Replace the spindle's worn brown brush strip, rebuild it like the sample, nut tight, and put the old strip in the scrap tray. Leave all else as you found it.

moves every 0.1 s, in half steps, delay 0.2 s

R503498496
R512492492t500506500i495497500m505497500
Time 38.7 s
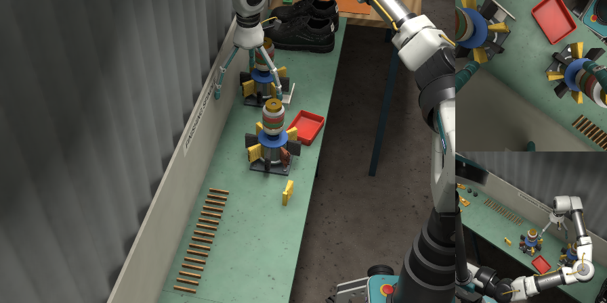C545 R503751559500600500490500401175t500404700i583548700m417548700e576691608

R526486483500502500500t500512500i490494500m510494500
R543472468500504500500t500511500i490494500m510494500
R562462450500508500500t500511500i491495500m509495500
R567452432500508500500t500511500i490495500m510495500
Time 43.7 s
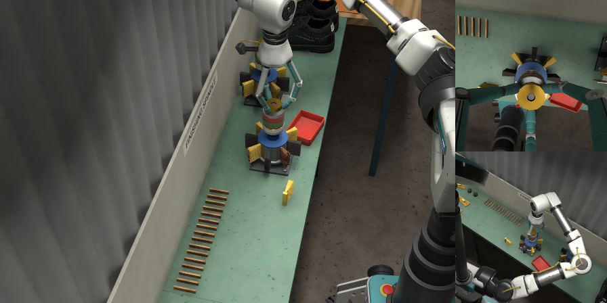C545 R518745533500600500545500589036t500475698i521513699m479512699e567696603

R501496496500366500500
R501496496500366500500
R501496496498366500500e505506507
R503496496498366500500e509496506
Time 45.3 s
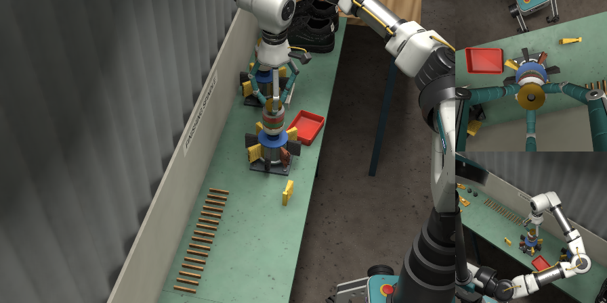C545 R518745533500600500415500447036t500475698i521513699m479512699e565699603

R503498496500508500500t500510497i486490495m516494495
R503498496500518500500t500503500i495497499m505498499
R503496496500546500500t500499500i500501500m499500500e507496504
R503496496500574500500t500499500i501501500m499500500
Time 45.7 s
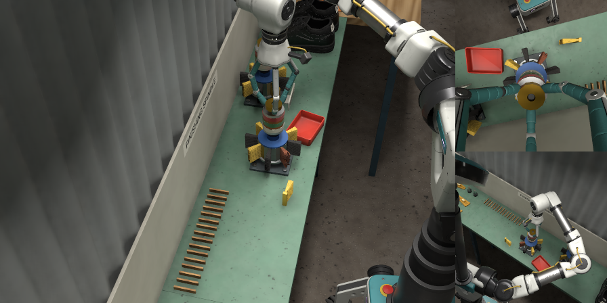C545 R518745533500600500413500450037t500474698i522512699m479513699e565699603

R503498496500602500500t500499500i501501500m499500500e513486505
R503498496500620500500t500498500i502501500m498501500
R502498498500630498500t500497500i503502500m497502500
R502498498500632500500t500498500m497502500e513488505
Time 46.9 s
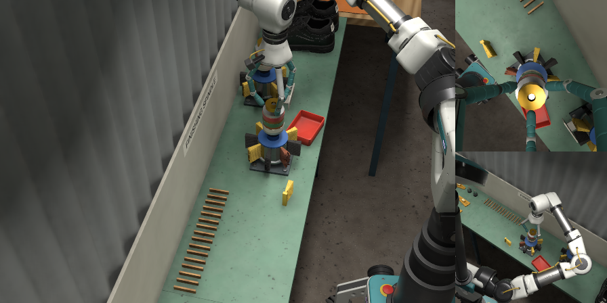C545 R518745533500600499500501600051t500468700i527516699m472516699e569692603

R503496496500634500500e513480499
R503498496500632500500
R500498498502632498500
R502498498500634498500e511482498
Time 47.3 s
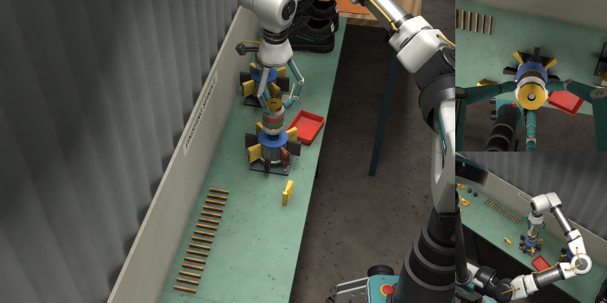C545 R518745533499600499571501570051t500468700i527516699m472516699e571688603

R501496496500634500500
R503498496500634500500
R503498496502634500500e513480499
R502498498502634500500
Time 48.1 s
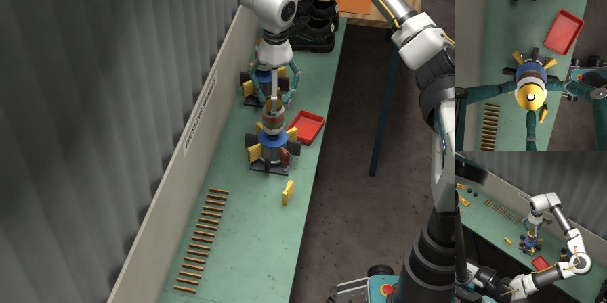C545 R518745533499600501577501436051t500468700i527516699m472516699e573682601

R503498496500614500500
R503498496500592500500e511486498
R503498496500558500500
hold
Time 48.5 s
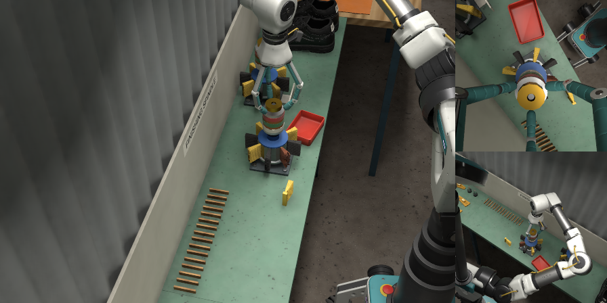C545 R518745533500600500509500400051t500468700i527516699m472516699e575678600

hold
R500498498
hold
Rt500503500i498499500m502499500
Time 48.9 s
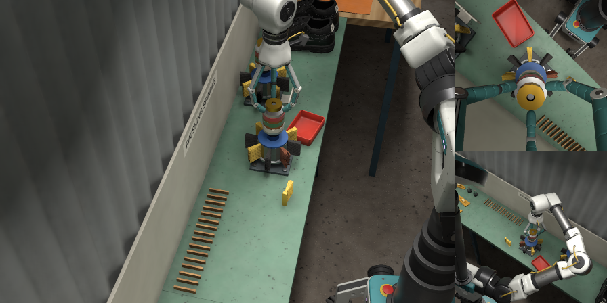C545 R518745533500600500496500400051t500468700i527516699m472516699e576676600

Rt500509500i493496500m507496500
R502498498500496500500t500512500i490494500m510494500
R503498496500486500500t500503500i498498500m502498500
R503498496500468500500t500506498i493495498m507496498
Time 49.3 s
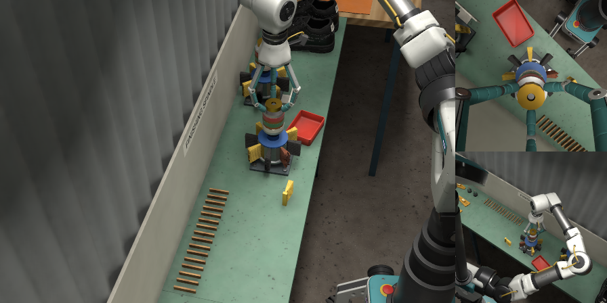C545 R518745533500600500497500400039t500475700i523513700m478513700e576676600

R503498496500432500500t500511496i486491495m514492495
R502498498500396500500t500514495i484489494m517491494e494522509
R502496498500372500500
R502496498500362500500
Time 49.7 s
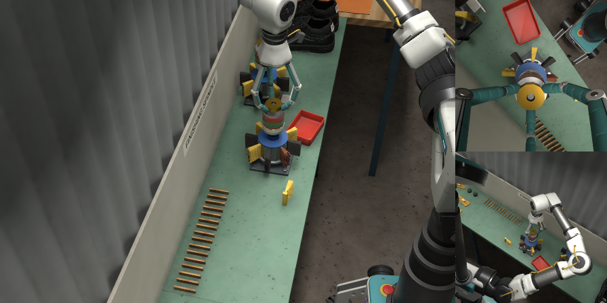C545 R518745533500600500529500404037t500475699i521513699m478512699e575679601

R503496496500360502500e492528511
R502496498500360502500i486488495
R503496496500360502500
R503496496500360500500e492526509
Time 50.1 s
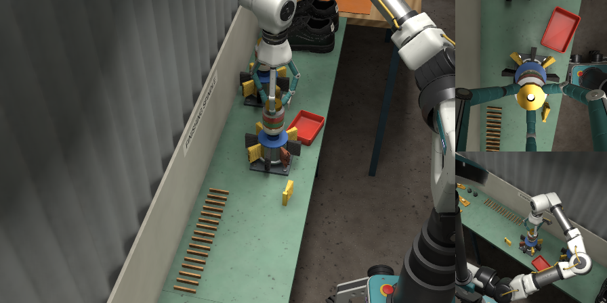C545 R518745533500600500590500456036t500476699i521513699m479512699e573683602

R501496496500360500500
R500496498500358502500e495520505
R500496498500358502500
R500496498500358502500
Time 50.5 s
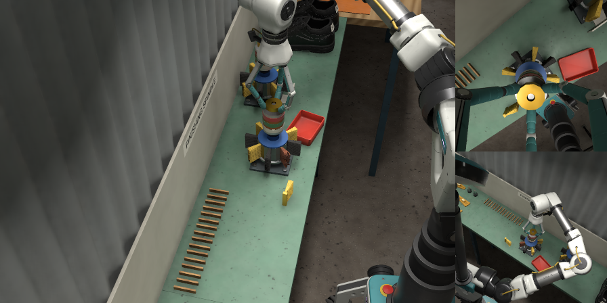C545 R518745533500600500597500526036t500475699i521513699m479512699e572686602

R501496496500360500500e492524507
R501496496500360500500
R503496496500360500500
R503496496500360502500e495522505
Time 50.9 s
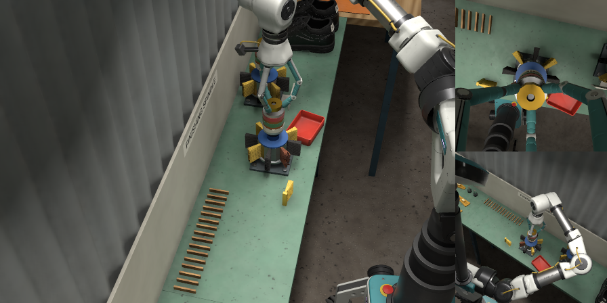C545 R518745533500600500537500593036t500476699i521513699m479512699e569690603

R503496496498360500500
R503496496498358500500e497518505
R503496496500358500500
R503496496500358500500
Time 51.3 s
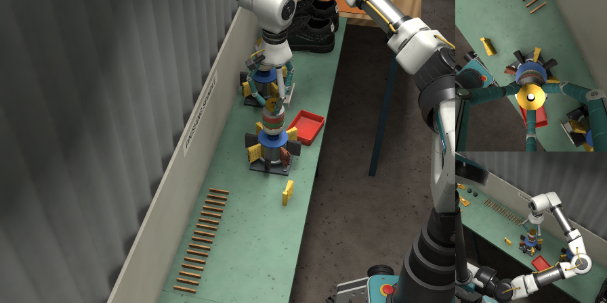C545 R518745533500600500457501590036t500476699i521513699m479513699e568693603

R503496496500360500500e493520503
R503496496500360500500t500512497i486487494
R503496496500360500500
R503496496500362500500e494518501
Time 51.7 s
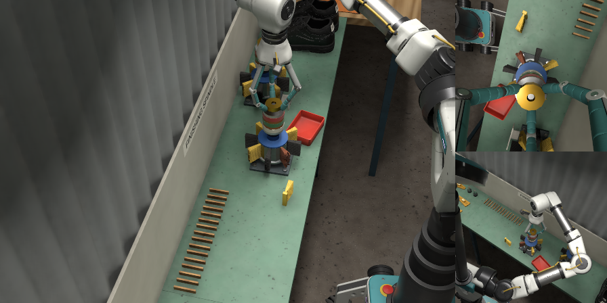C545 R518745533500600500404500529036t500475699i521513699m479513699e566696603

R503496496500380500500
R503496496500404500500
R503496496500442500500
hold
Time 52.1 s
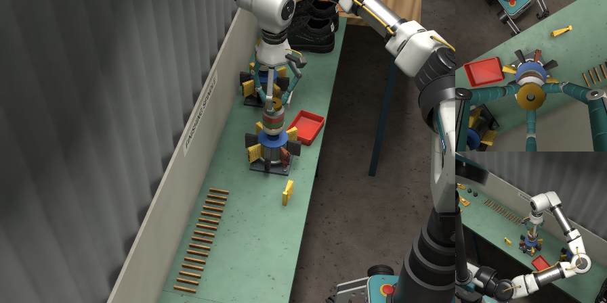C545 R518745533500600500409500458036t500475699i521512699m479512699e565699603

R502496498500492500500
hold
hold
R503496496500506500500t500510498i489491497m511493497
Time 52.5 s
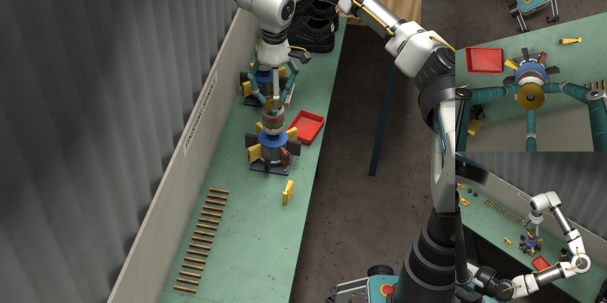C545 R518745533500600500415500447036t500475699i522512699m479512699e565699603

R503496496500518500500t500503499i496497499m504497499
R503496496500544500500t500499500i500501500m499500500
R503496496500574500500t500499500i501501500m499500500e511488504
R502498498500602498500t500498500i501501500m498500500
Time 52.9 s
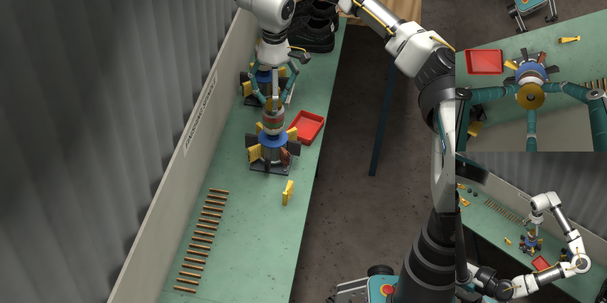C545 R518745533500600500410500456039t500474699i523513699m478513699e565699603

R502498498500620498500t500498500i502501500m498500500
R502498498500630500500t500496500i504502500m496501500
R501498496502634500500i504502500m496502500e511488504
R503498496502634500500t500497500
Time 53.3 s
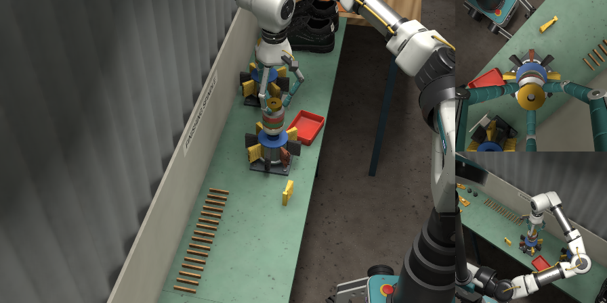C545 R518745533501600500402501519045t500471699i525514699m475515699e566697603

R503498496500634500500
R502498498500634500500i501501500e513488505
R502496498500634500500
R502496498500634500500e518478504
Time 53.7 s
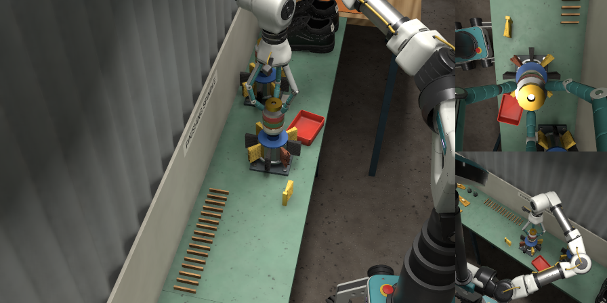C545 R518745533500600499444501583051t500468699i528516699m473516699e567694603

R503498496500634500500
R502498498500634500500
R502498498500632500500
R502498498502632500500e509484498
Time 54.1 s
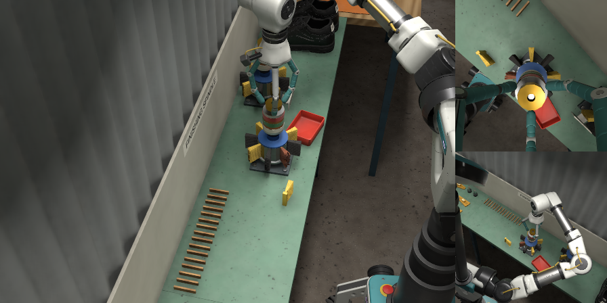C545 R518745533500600499520501598051t500468699i528516699m473516699e570690603

R501498496502634500500
R503496496502634500500
R503498496500634500500e514482501
R503498496500634500500
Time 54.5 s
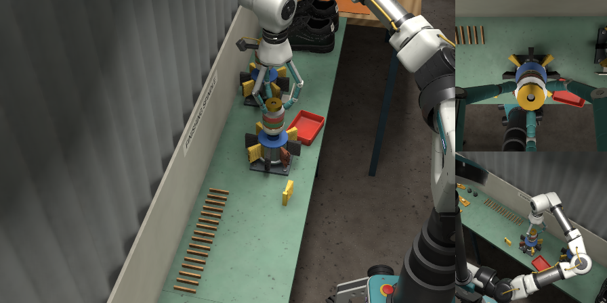C545 R518745533499600500577500563051t500468699i528516699m473516699e571688603

R503498496500634500500
R503496496500634500500e511484498
R500496498500634500500
R500498498500634500500e513478497
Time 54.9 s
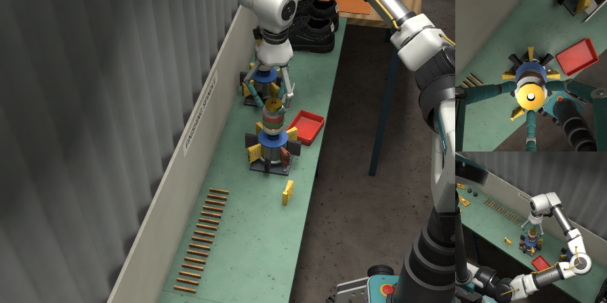C545 R518745533499600500598501480051t500468699i528516699m473516699e572684602

R502498498500634500500
R503498496500634500500
R503498496500630500500e513480497
R502498498500614498500
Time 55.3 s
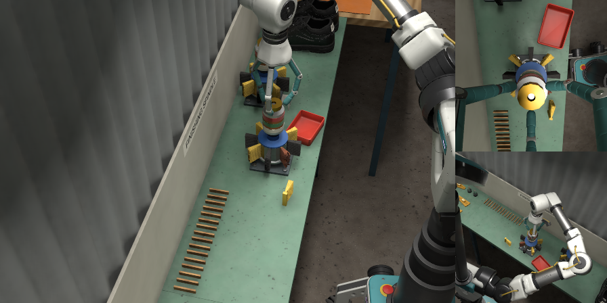C545 R518745533499600500555500416051t500468699i528516699m473516699e574680601

R500496498500592500500
R502496498500556500500
R501498496500528500500
R503498496
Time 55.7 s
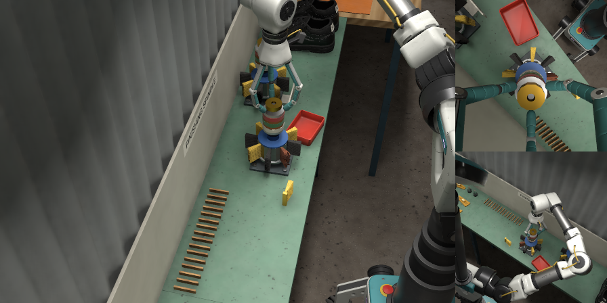C545 R518745533500600500500500400051t500468699i528516699m473516699e576677600

hold
hold
Rt500502500i498499500m502499500
R502498498500496500500t500507500i493496500m507496500
R500498498500486500500t500511500i490494500m510494500
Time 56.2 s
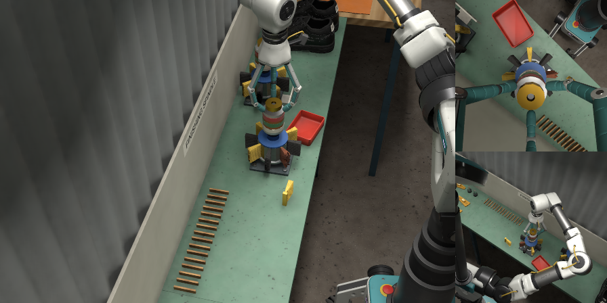C545 R518745533500600500496500400051t500468699i528516699m473516699e576677600

R500498498500468500500t500501500i500499500m501500500
R501498496500432500500t500503499i496497499m505497499
R503498496500396500500t500509497i489493496m512493496e494522509
R503498496500372502500t500514496i484491494m517491494
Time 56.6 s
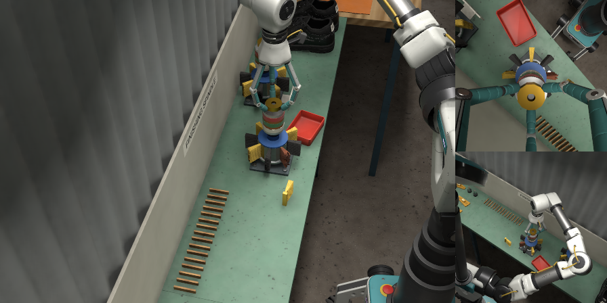C545 R518745533500600500513500401040t500473699i523513699m477513699e575678600

R502496498500362502500t500512497i485491495
R502496498500360502500m516494495e496524511
R502496498500360500500i486490495
R503496496500360500500m517494495
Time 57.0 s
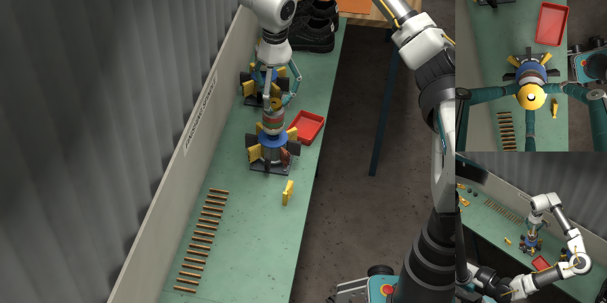C545 R518745533500600500579500438036t500475698i521513699m478511699e573682602

R503496496500360500500m517494495
R502496498500358502500e496524509
R502496498500358502500
R502496498500358502500
